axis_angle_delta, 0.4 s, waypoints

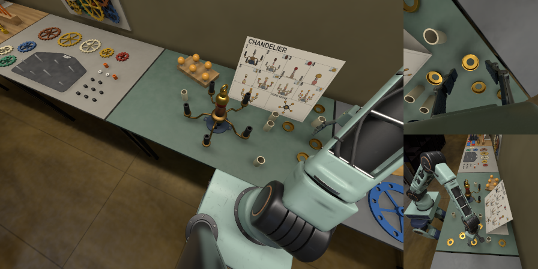R 458 -233 73, 0 1 -100, -45 -89 0, 82. Base. Camera -24 161 683, 40 18 -90, 42 -91 0

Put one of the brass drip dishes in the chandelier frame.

position: 0.2 0.0 -4.5; rotation: -0.04 -0.93 -0.36 0.1
base: 0.0 0.0 0.0
